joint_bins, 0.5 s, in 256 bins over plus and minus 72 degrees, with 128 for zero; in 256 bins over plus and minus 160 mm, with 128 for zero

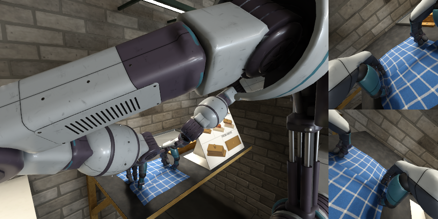R joints 79 25 -117 117 19 -74 104, 479 62 829, 1 -1 -100, 98 20 1, 43, tips 21 26 153, 30 89 154, 5 90 155. L joints 43 68 -82 129 7 -63 86, 442 268 827, 2 2 -100, -100 -6 -2, 43, tips 21 -26 153, 30 -90 155, 6 -90 155. Torso joints 568. Base. Camera -202 531 1317, 83 -52 -22, -53 -85 2

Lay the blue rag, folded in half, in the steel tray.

126 127 128 125 126 130 128 92 128 128 128 128 128 128 129 128 128 126 126 128 125 126 130 129 90 128 128 128 128 128 128 128 128 128 128 128 128 128
